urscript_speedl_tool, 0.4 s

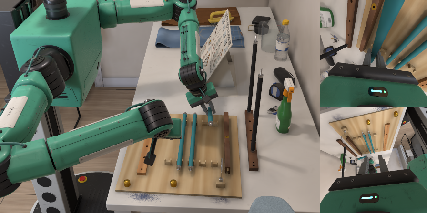R -24 712 888, 7 76 64, -99 0 12, 29. L 153 912 1280, 37 92 15, -92 39 -9, 15. Base. Camera 1757, -3 57 82, 100 5 0

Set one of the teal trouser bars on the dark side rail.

speedl(in_tool([-0.001, 0.000, 0.000, 0.00, 0.00, 0.00]), a=5) # right
rq_move(187) # right
speedl(in_tool([-0.014, -0.088, -0.021, 0.38, 0.68, -0.92]), a=5) # left
rq_move(254) # left
set_base([0.000, 0.000, 0.000])
